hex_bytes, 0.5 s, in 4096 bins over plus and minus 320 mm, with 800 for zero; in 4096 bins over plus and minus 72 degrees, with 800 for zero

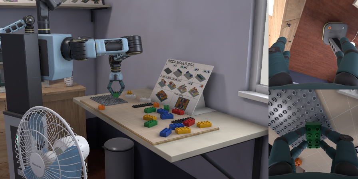R -116 440 1888, 0 100 -1, 100 0 -1, 25, tips 19 -20 130, 19 21 131, -19 21 131, -19 -20 131. L -695 212 2084, 0 100 0, 83 0 -55, 112, tips 19 66 131, 19 -66 131, -19 -66 131, -19 66 131. Base. Camera 510, 0 22 98, 100 1 0

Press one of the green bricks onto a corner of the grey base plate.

A407628448017FA549E8B8008008008008008008008008008008008007FF7FB802800800800000800800800800800800800800800800800800800800800
